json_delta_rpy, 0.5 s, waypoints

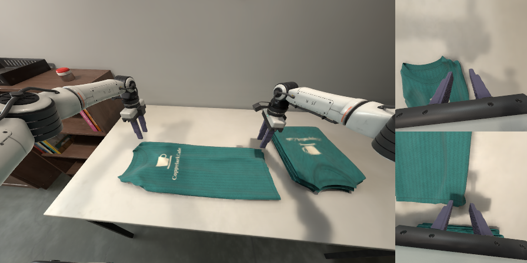R 599 -275 85, -5 0 -100, 100 -5 -5, 44. L 613 327 84, -6 1 -100, 100 -5 -6, 44. Base. Camera 152 6 571, 71 5 -70, 7 -100 0

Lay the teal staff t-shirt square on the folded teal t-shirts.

{"right": {"position": {"x": -29.2, "y": 32.3, "z": 3.0}, "rotation": {"roll": 0.1, "pitch": -1.5, "yaw": -11.5}}, "left": {"position": {"x": -8.1, "y": -40.0, "z": 2.8}, "rotation": {"roll": 1.0, "pitch": 0.6, "yaw": 11.2}}}
